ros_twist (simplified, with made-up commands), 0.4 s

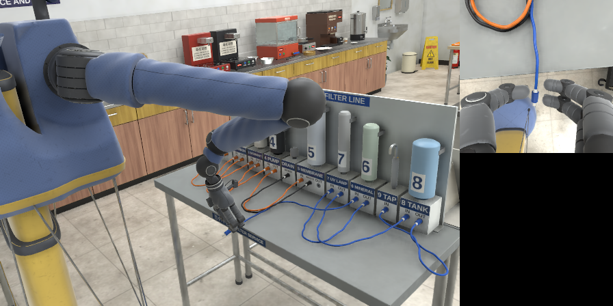R 478 -258 13, 27 -3 -96, -7 -100 1, 22, tips 0 -23 158, 15 22 160, -15 22 160. Camera -225 -1323 788, 52 77 -36, 81 -59 -8

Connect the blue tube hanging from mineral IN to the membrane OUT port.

twist: {linear: {x: -0.009, y: 0.002, z: -0.064}, angular: {x: -0.01, y: -0.01, z: -0.08}}
gripper: {position: 0.022}
thumb: {thumb_x: 0.000, thumb_y: 0.000, thumb_z: 0.000}
index: {index_x: 0.000, index_y: 0.000, index_z: 0.000}
middle: {middle_x: 0.000, middle_y: 0.000, middle_z: 0.000}
